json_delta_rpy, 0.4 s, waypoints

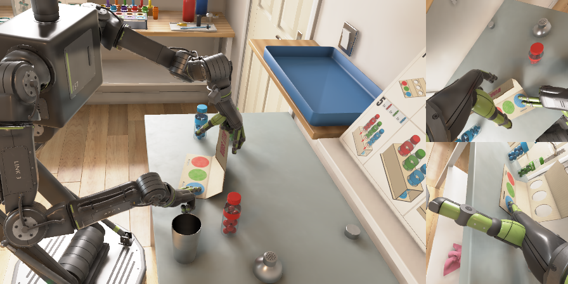R 422 -113 735, 29 -7 -95, 23 97 0, 96, tips 123 4 33, 26 153 82, 3 162 89, -10 38 59, -28 36 54. L 490 8 956, -36 -3 -93, -93 -8 37, 96, tips 15 12 123, 24 -106 124, 7 -106 126, -10 -40 66, -21 -39 60. Base. Camera 580 -934 1610, -9 82 -57, 98 17 9

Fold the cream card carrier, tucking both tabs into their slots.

{"right": {"position": {"x": -3.0, "y": -5.2, "z": -13.8}, "rotation": {"roll": -4.9, "pitch": 1.7, "yaw": -0.2}, "thumb": {"thumb_x": -0.5, "thumb_y": -0.5, "thumb_z": -0.1}, "index": {"index_x": 10.7, "index_y": -6.3, "index_z": 8.8}, "middle": {"middle_x": 10.0, "middle_y": -11.0, "middle_z": 14.1}, "ring": {"ring_x": 0.0, "ring_y": 0.0, "ring_z": -0.1}, "little": {"little_x": 0.2, "little_y": 0.1, "little_z": 0.1}}, "left": {"position": {"x": 25.4, "y": 1.5, "z": -21.1}, "rotation": {"roll": -1.4, "pitch": 15.1, "yaw": -0.3}, "thumb": {"thumb_x": 0.1, "thumb_y": -0.3, "thumb_z": 0.8}, "index": {"index_x": 0.1, "index_y": 0.2, "index_z": 0.2}, "middle": {"middle_x": -0.2, "middle_y": 0.1, "middle_z": -0.1}, "ring": {"ring_x": 0.0, "ring_y": 0.2, "ring_z": 0.4}, "little": {"little_x": 0.3, "little_y": 0.0, "little_z": -0.3}}, "base": {"forward": 0.0, "left": 0.1, "turn_left": 0.0}}
